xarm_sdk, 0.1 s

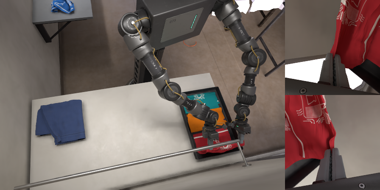R 735 -10 942, 76 -19 -62, 60 -15 79, 2. L 785 190 943, 77 -19 -61, -59 15 -79, 2. Base. Camera 670 -529 2089, -34 23 -91, 43 90 7
right.set_servo_cartesian([735.1, -9.9, 942.3, 128.0, 0.0, 75.9])
right.set_gripper_position(17)
left.set_servo_cartesian([785.4, 189.6, 943.1, -127.8, 0.0, -104.0])
left.set_gripper_position(18)
base.move(0.0, 0.0, 0.0)

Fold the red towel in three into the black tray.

right.set_servo_cartesian([727.5, -7.9, 937.6, 128.6, 0.0, 76.0])
right.set_gripper_position(0)
left.set_servo_cartesian([777.8, 192.4, 938.0, -128.6, 0.1, -104.1])
left.set_gripper_position(3)
